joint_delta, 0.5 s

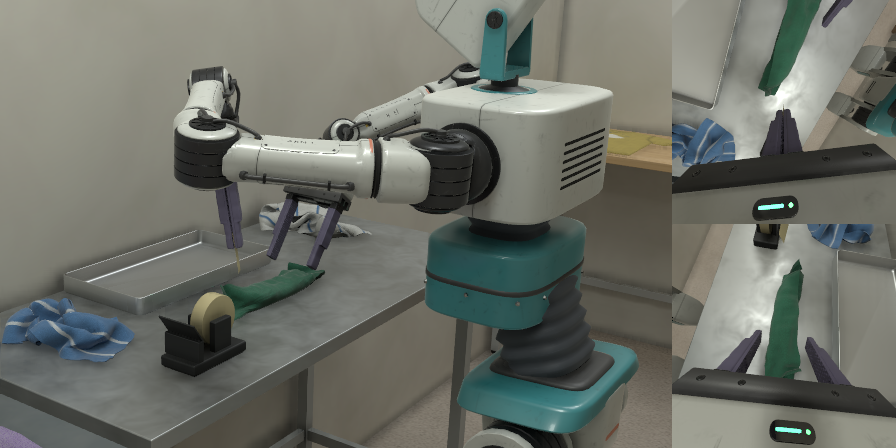R joints 97 34 -112 95 -59 43 -47, 479 -17 882, -1 58 -81, 100 1 0, 82. L joints 93 38 -83 90 -78 104 -1, 454 183 967, -18 -2 -98, -82 -55 17, 2. Torso joints 334. Base. Camera -536 1354 1446, 53 -80 -28, -82 -57 3

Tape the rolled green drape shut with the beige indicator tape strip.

R474492507492501478488500 L498373461342529505307499 T499 B500500500
